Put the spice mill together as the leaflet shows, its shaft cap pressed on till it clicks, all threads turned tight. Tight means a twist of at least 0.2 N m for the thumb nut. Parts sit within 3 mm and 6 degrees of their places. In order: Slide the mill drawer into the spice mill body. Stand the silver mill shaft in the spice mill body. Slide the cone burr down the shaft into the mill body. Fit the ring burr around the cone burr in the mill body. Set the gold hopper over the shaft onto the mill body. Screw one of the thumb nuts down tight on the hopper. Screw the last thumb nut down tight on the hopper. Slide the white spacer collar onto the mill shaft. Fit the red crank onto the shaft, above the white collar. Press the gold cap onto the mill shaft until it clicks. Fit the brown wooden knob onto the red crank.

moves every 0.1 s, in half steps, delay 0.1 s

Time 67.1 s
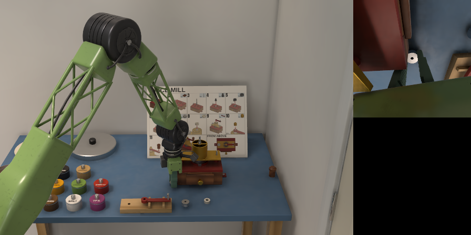C527 R494754594500600500519500402024e454592548

hold
R500468500
R500434500
R500404502500498500500
R505394508500494500500
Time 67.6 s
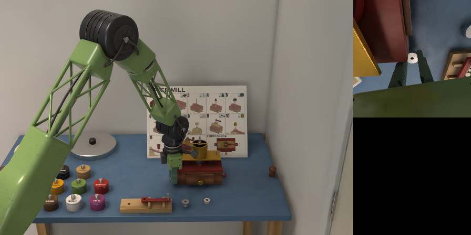C527 R494747594500600500519500402024e451588544

R510388519500486500500
R517396532500476500500
R530432555498460502500
R538466570500450500500
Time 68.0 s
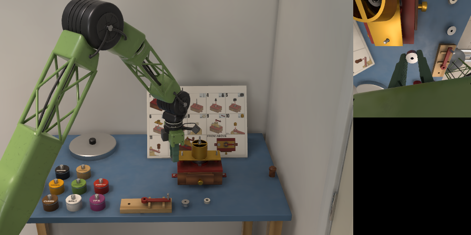C527 R497722599500600500532500405024e443579537

R533500563500456500500
R520512538500470500500
R510514519
hold
